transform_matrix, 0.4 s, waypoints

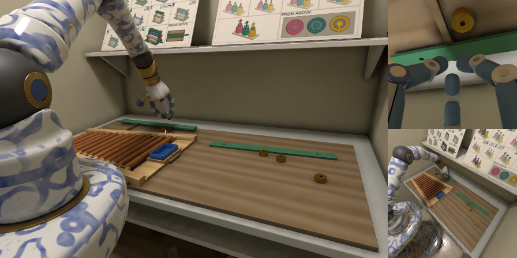R 687 150 879, 35 -10 -93, 68 71 18, 12, tips 0 -14 147, 12 7 147, -13 7 146. Base. Camera -131 -382 1147, 84 43 -32, 44 -90 -5
matrix: -0.643 0.679 0.354 0.687 0.696 0.711 -0.101 0.150 -0.320 0.182 -0.930 0.879; gripper: 0.012; thumb: 0.000 -0.014 0.147; index: 0.012 0.007 0.147; middle: -0.013 0.007 0.146
base: 0.000 0.000 0.000

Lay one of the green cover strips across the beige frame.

matrix: -0.643 0.679 0.354 0.687 0.696 0.711 -0.100 0.149 -0.320 0.182 -0.930 0.879; gripper: 0.013; index: 0.013 0.007 0.147; middle: -0.012 0.007 0.147
base: 0.000 0.010 0.000
